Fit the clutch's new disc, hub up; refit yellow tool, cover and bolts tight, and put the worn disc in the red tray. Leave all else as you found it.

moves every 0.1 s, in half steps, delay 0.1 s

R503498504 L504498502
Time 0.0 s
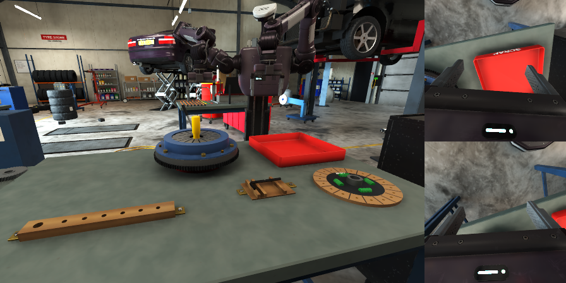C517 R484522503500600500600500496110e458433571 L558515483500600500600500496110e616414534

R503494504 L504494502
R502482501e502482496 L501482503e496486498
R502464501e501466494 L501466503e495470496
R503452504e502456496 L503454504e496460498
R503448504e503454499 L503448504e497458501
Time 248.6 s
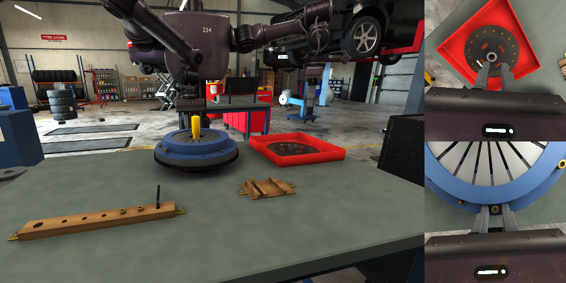C517 R478547449505597478403500477023e435441416 L586521436500600500456500410020e609439505

R497454501
R493458488
R482476463500504500500
R470486433501508498500e410482508
R458488402501512498500e386484516
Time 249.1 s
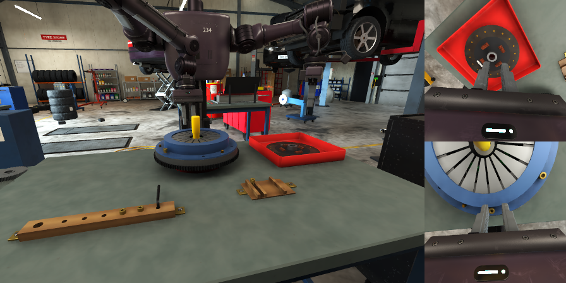C517 R475538443505597478402500478023e427434417 L586521436500600500456500410020e609439505

R456486384500514500500e385488523
R463488378500514500500e414496523
R477490376500514500500e450500516
R493496375500514500500e482504505
R500498374498512499500e506508496
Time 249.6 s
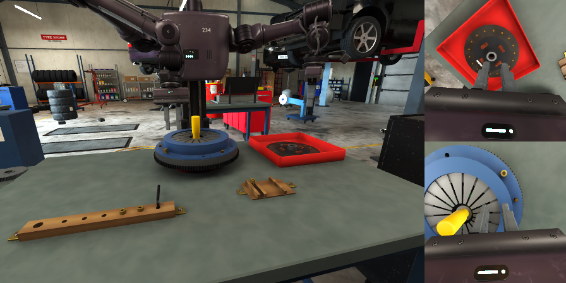C517 R466536410502598478400500492023e402431422 L586521436500600500456500410020e609439505

R501500372498512499500
R495512376500514500500
R489526379499514502500
R484538381497514501500e535552479
R480544384498514499500e538554481
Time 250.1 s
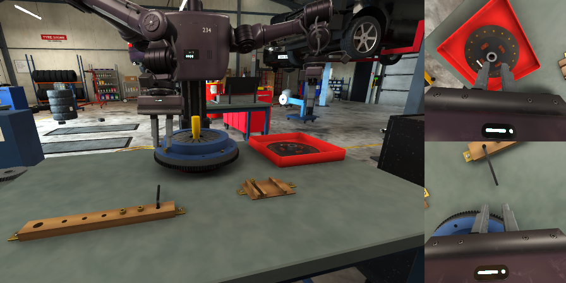C517 R465541371498598478400500506023e408439418 L586521436500600500456500410020e609439505

R478548388498512499500
R480548389498512499500
R485548411498510499500
R492548447497506501500
R497538479
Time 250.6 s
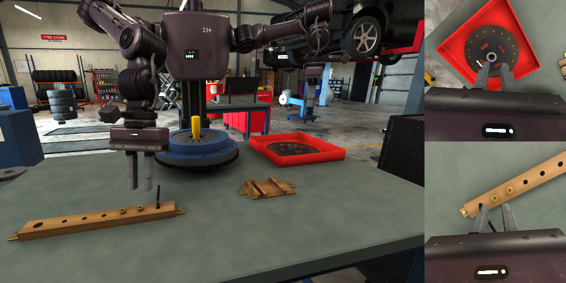C517 R460555344496598478401500516023e423452414 L586521436500600500456500410020e609439505

R499518497
hold
hold
hold
R499512502
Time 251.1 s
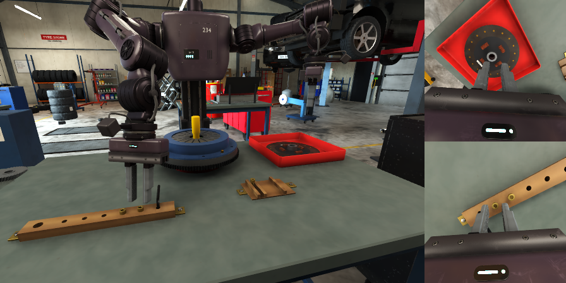C517 R461557344496597478401500516023e425454414 L586521436500600500456500410020e609439505

R498524504
R498524504
R498516504
R498508504
hold
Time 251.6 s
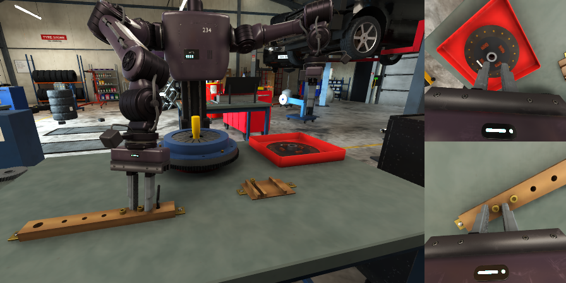C517 R461562344496597478401500516023e426458414 L586521436500600500456500410020e609439505

hold
R498502504501502498477
hold
R498502504500500500500
hold
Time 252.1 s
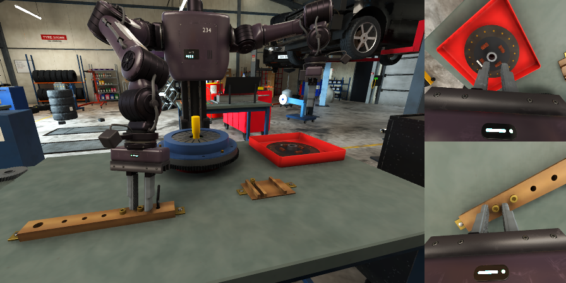C517 R461562344496597478401500517023e426458414 L586521436500600500456500410020e609439505

hold
R496502503
hold
hold
R496496503
R496488503
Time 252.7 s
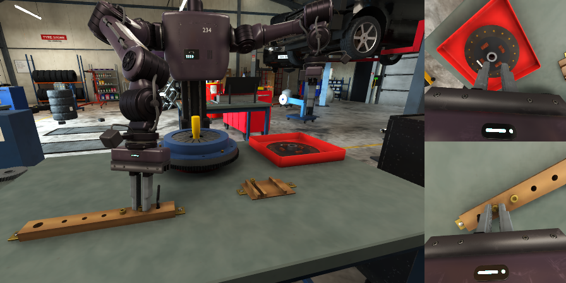C517 R461562344496597478401500516012e426458414 L586521436500600500456500410020e609439505

R496474503
R498462508
R510458529500506500500
R523460558500510500500
R535454581500514500500e479462503
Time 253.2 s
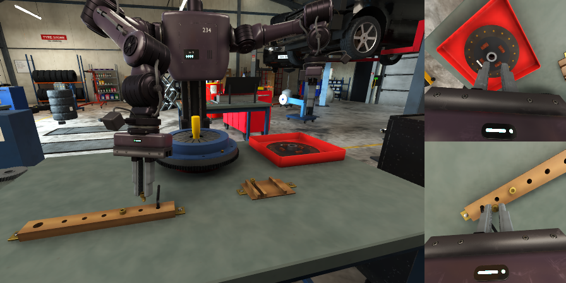C517 R463554348496597478402500519012e423453414 L586521436500600500456500410020e609439505

R545446597501518498500e485460504
R547442605503520499500
R547444605502520501500
R552452605502522501500
R561462604502522501500e544474501
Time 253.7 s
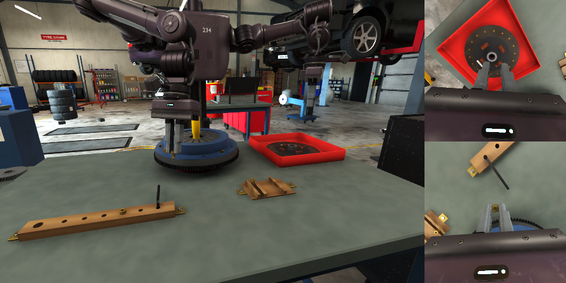C517 R476539375492597478407501536012e418443415 L586521436500600500456500410020e609439505

R570480604502522501500e575458505
R576494605502522501500e592458511
R574498604500522500500e595476514
R569500606500522500500e592476522
R555500613501522498500e586472528
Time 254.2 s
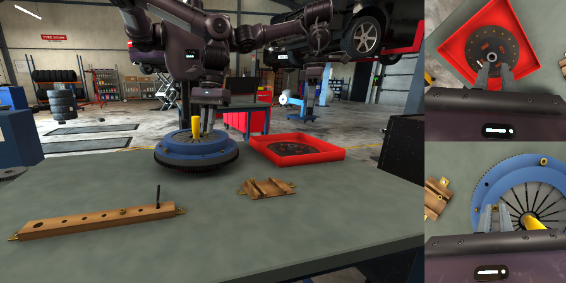C517 R496535403488597481416500555012e437434418 L586521436500600500456500410020e609439505

R540498621501522498500e571482527
R529498625501522498500e566486529
R523500619502522501500e563492530
R517498590502516501500e549500523
R510502558500510500500
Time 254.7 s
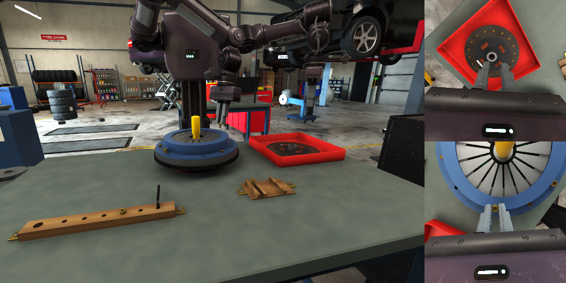C517 R506536435484597484429500570012e457428426 L586521436500600500456500410020e609439504

R503516526
R497530505
R496520500
hold
R499498502
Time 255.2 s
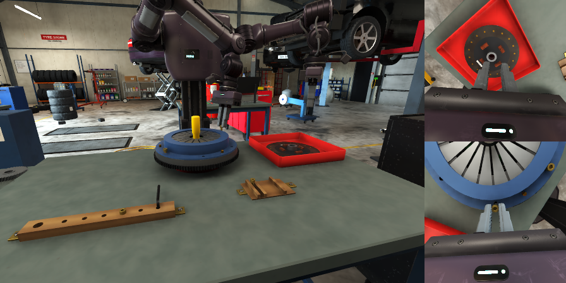C517 R507540440484597484431500572012e462431427 L586521436500600500456500410020e609439504

hold
R499502502
R497512501
R496522500
R497524501
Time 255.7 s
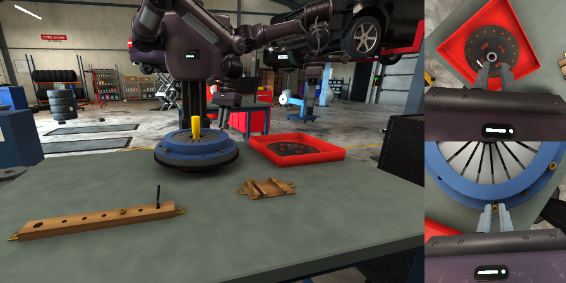C517 R507543440484597484431500572012e463433427 L586521436500600500456500410020e609439504

R497520501
R497516501
R496514503
R496510503
R499508502
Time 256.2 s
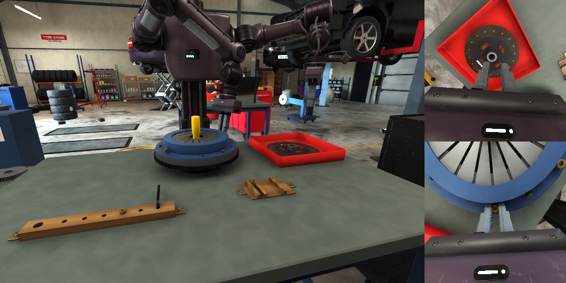C517 R507547440484597484431500572012e464436427 L586521436500600500456500410020e609439504

hold
hold
hold
R499502502501500498512
hold
hold
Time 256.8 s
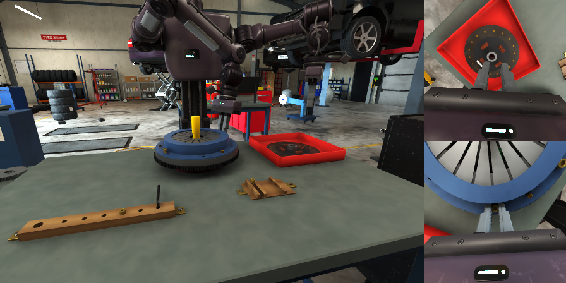C517 R507548440484597484431500572012e464437427 L586521436500600500456500410020e609439504

hold
R497498501
hold
R496492503
R497482501
